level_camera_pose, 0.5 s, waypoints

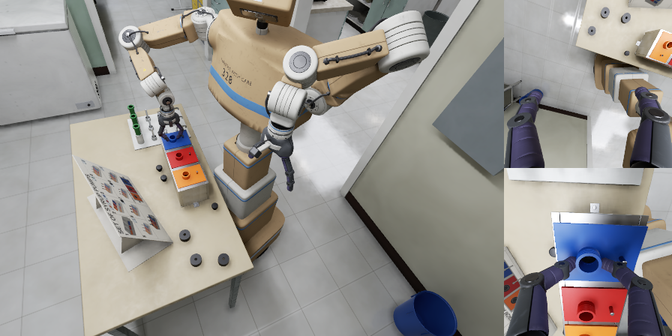R -287 936 910, 0 100 -1, 91 0 41, 28, tips 0 -22 146, 0 23 146. L 109 576 462, 0 100 0, -70 0 71, 126, tips 0 75 146, 0 -74 147. Base. Camera 1093, 8 78 63, 100 -10 0
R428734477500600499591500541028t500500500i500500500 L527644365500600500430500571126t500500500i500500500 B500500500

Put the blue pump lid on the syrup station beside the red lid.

R428735478500600499591500542029t500498500i500502500 B500500499
